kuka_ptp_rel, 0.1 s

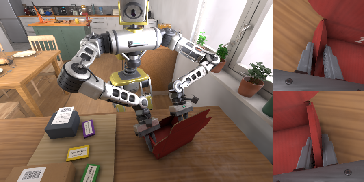R joints 87 25 -127 106 -152 60 -70, 491 -93 26, 64 4 -77, 6 -100 0, 14. L joints 67 35 -97 112 23 -74 96, 477 100 54, 64 -2 -77, 7 -99 8, 20. Torso joints 406. Base. Camera 738 -285 564, -74 32 -59, 39 92 1

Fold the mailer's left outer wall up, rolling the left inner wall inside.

R: GRIP(13.3)
L: PTP_REL {A1 -0.23, A2 -0.66, A3 -0.44, A4 -0.63, A5 -0.68, A6 -0.86, A7 -0.08}
L: GRIP(13.2)
